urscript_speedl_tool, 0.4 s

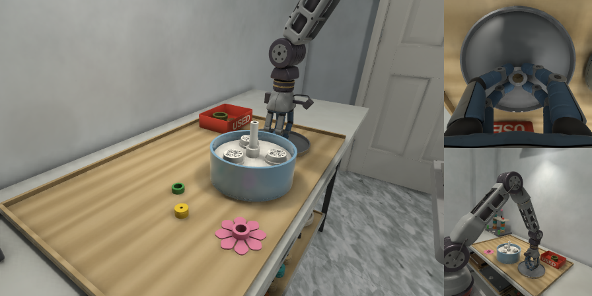R 178 332 755, 0 100 -1, -56 0 -83, 12, tips 18 -14 146, 18 13 146, -18 15 146, -18 -15 146. Base. Camera 362, 1 44 90, 100 -1 0

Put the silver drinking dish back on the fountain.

speedl(in_tool([-0.001, -0.002, -0.021, 0.00, 0.00, 0.00]), a=5)
rq_move(255)
set_thumb([0.000, 0.005, -0.003])
set_index([0.000, -0.009, -0.002])
set_middle([0.000, -0.010, -0.003])
set_ring([0.000, 0.008, -0.002])
set_base([0.000, 0.000, 0.000])
